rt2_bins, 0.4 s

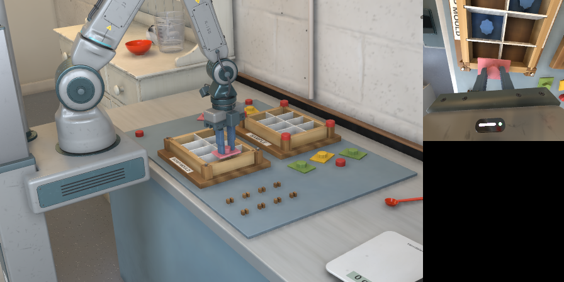R 416 -97 95, 1 0 -100, 99 17 1, 26. Base. Camera -344 -1343 742, 46 80 -39, 85 -52 -5

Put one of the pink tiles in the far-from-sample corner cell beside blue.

0 114 146 123 128 128 127 217 128 128 128
